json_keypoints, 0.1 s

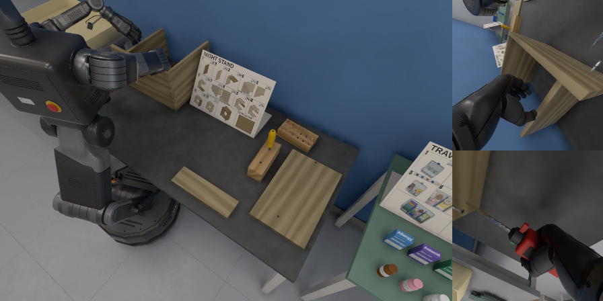R 308 180 101, 46 86 -23, -8 -22 -97, 1, tips 15 31 121, 22 54 123, 5 39 116, -12 49 119, -27 71 108. L 579 54 258, 48 -17 -86, 46 88 8, 37, tips 15 -21 124, 21 -73 126, 4 -73 125, -13 -73 122, -27 -75 109. Base. Camera -524 -725 1050, 55 14 -83, 24 -97 0
{"right": {"points": [252.8, 77.6, 129.1, 309.2, 182.6, 111.4, 307.6, 177.9, 91.0], "thumb": [15.4, 30.7, 121.1], "index": [21.6, 54.2, 122.5], "middle": [5.0, 39.1, 115.7], "ring": [-11.8, 49.3, 119.4], "little": [-27.4, 71.2, 108.2]}, "left": {"points": [520.9, 74.9, 361.0, 591.7, 79.2, 260.1, 565.6, 29.1, 255.6], "thumb": [14.7, -21.0, 124.4], "index": [21.4, -72.7, 125.6], "middle": [3.6, -72.7, 125.2], "ring": [-12.8, -73.5, 121.7], "little": [-27.2, -75.3, 108.8]}, "base": [0.0, 0.0, 0.000]}

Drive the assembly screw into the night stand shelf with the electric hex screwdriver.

{"right": {"points": [257.2, 101.5, 128.7, 311.0, 207.0, 107.2, 309.7, 201.9, 87.9], "thumb": [18.7, 68.7, 104.0], "index": [20.6, 42.1, 118.4], "middle": [5.0, 36.7, 114.0], "ring": [-11.7, 47.4, 118.5], "little": [-27.4, 70.0, 108.4]}, "left": {"points": [524.0, 83.8, 339.3, 600.3, 95.5, 239.8, 564.1, 28.7, 233.4], "thumb": [15.5, -11.0, 124.3], "index": [20.6, -82.4, 124.9], "middle": [3.6, -82.4, 125.2], "ring": [-12.8, -82.6, 121.6], "little": [-27.2, -84.9, 108.8]}}
